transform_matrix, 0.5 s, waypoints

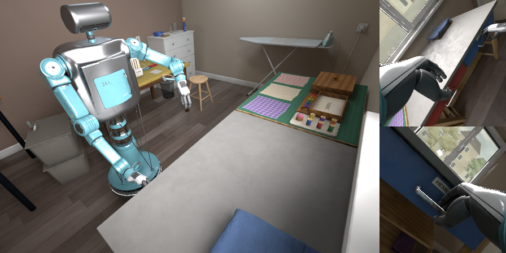R 606 -226 678, 66 -1 -75, 75 -2 66, 28, tips 15 23 124, 21 68 125, 5 64 124. L 504 197 952, 0 0 -100, -91 42 0, 34, tips 15 -23 124, 21 -71 125, 4 -71 125. Base. Camera 1135 -499 1461, -53 61 -58, 78 62 -7
right matrix: 0.020 0.753 0.658 0.606 1.000 -0.018 -0.010 -0.226 0.004 0.658 -0.753 0.678; gripper: 0.028; thumb: 0.015 0.023 0.124; index: 0.021 0.068 0.125; middle: 0.005 0.064 0.124
left matrix: -0.421 -0.907 -0.002 0.504 -0.907 0.421 0.002 0.197 -0.001 0.002 -1.000 0.952; gripper: 0.034; thumb: 0.015 -0.023 0.124; index: 0.021 -0.071 0.125; middle: 0.004 -0.071 0.125
base: 0.000 0.000 0.000

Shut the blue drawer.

right matrix: 0.018 0.755 0.655 0.605 1.000 -0.016 -0.009 -0.226 0.003 0.655 -0.755 0.682; gripper: 0.033; thumb: 0.015 0.025 0.124; index: 0.021 0.068 0.126; middle: 0.003 0.080 0.127
left matrix: -0.421 -0.907 -0.002 0.505 -0.907 0.421 0.002 0.197 -0.001 0.002 -1.000 0.952; gripper: 0.062; thumb: 0.015 -0.006 0.124; index: 0.021 -0.088 0.125; middle: 0.004 -0.088 0.125
